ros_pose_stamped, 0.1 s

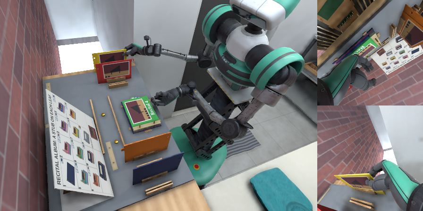R 480 -473 130, 90 0 -43, 0 -100 0, 0, tips 15 41 124, 24 54 125, 8 55 125, -10 40 60, -21 40 54. L 424 -46 141, 86 0 51, -51 -1 86, 26, tips 15 -27 124, 24 -67 126, 6 -67 125, -10 -41 66, -21 -39 60. Base. Camera 749 591 868, -32 -59 -74, -92 37 11
right_pose: {position: {x: 0.4804, y: -0.4730, z: 0.1296}, orientation: {x: 0.845, y: 0.001, z: 0.535, w: 0.001}}
right_gripper: {position: 0.0000}
right_thumb: {thumb_x: 0.0153, thumb_y: 0.0413, thumb_z: 0.1244}
right_index: {index_x: 0.0236, index_y: 0.0545, index_z: 0.1255}
right_middle: {middle_x: 0.0079, middle_y: 0.0547, middle_z: 0.1251}
right_ring: {ring_x: -0.0096, ring_y: 0.0399, ring_z: 0.0600}
right_little: {little_x: -0.0211, little_y: 0.0399, little_z: 0.0545}
left_pose: {position: {x: 0.4243, y: -0.0461, z: 0.1411}, orientation: {x: 0.351, y: 0.350, z: 0.618, w: 0.610}}
left_gripper: {position: 0.0257}
left_thumb: {thumb_x: 0.0150, thumb_y: -0.0266, thumb_z: 0.1244}
left_index: {index_x: 0.0235, index_y: -0.0673, index_z: 0.1257}
left_middle: {middle_x: 0.0064, middle_y: -0.0672, middle_z: 0.1254}
left_ring: {ring_x: -0.0098, ring_y: -0.0405, ring_z: 0.0663}
left_little: {little_x: -0.0214, little_y: -0.0393, little_z: 0.0600}
base: {forward: 0.0000, left: 0.0000, turn_left: 0.000}

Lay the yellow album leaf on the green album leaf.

right_pose: {position: {x: 0.4805, y: -0.4730, z: 0.1433}, orientation: {x: 0.845, y: 0.001, z: 0.535, w: 0.001}}
right_thumb: {thumb_x: 0.0182, thumb_y: 0.0674, thumb_z: 0.1121}
right_index: {index_x: 0.0210, index_y: 0.0426, index_z: 0.1206}
right_middle: {middle_x: 0.0055, middle_y: 0.0419, middle_z: 0.1183}
right_ring: {ring_x: -0.0096, ring_y: 0.0409, ring_z: 0.0570}
right_little: {little_x: -0.0211, little_y: 0.0408, little_z: 0.0525}
left_pose: {position: {x: 0.4242, y: -0.0460, z: 0.1411}, orientation: {x: 0.351, y: 0.350, z: 0.618, w: 0.610}}
left_gripper: {position: 0.0253}
left_thumb: {thumb_x: 0.0152, thumb_y: -0.0264, thumb_z: 0.1244}
left_index: {index_x: 0.0235, index_y: -0.0674, index_z: 0.1256}
left_middle: {middle_x: 0.0063, middle_y: -0.0671, middle_z: 0.1253}
left_ring: {ring_x: -0.0098, ring_y: -0.0405, ring_z: 0.0664}
left_little: {little_x: -0.0212, little_y: -0.0393, little_z: 0.0601}
base: {forward: 0.0000, left: 0.0001, turn_left: 0.000}
